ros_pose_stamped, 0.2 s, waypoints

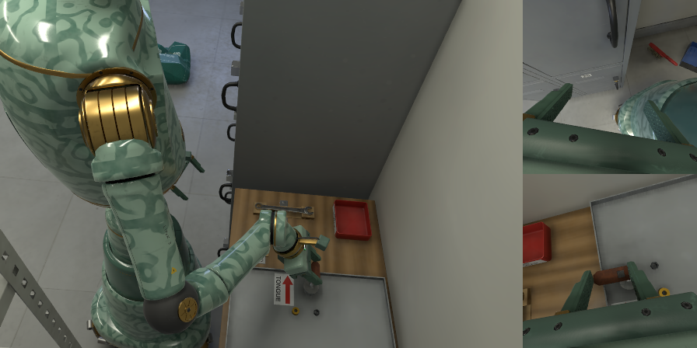R 414 -333 940, 58 -18 -79, -30 -95 0, 53. L 186 191 688, 54 -21 -81, -62 -76 -21, 110. Base. Camera 70 -761 1888, 23 60 -76, 96 -26 9
right_pose: {position: {x: 0.4141, y: -0.3333, z: 0.9405}, orientation: {x: 0.936, y: -0.143, z: 0.316, w: 0.050}}
right_gripper: {position: 0.0532}
left_pose: {position: {x: 0.1861, y: 0.1911, z: 0.6885}, orientation: {x: 0.887, y: -0.348, z: 0.305, w: 0.001}}
left_gripper: {position: 0.1100}
base: {forward: 0.0000, left: 0.0000, turn_left: 0.000}

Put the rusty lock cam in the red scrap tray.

right_pose: {position: {x: 0.4516, y: -0.2965, z: 0.9465}, orientation: {x: 0.936, y: -0.142, z: 0.319, w: 0.046}}
right_gripper: {position: 0.0432}
left_pose: {position: {x: 0.1870, y: 0.1924, z: 0.6878}, orientation: {x: 0.887, y: -0.348, z: 0.305, w: 0.002}}
base: {forward: 0.0000, left: 0.0000, turn_left: 0.001}
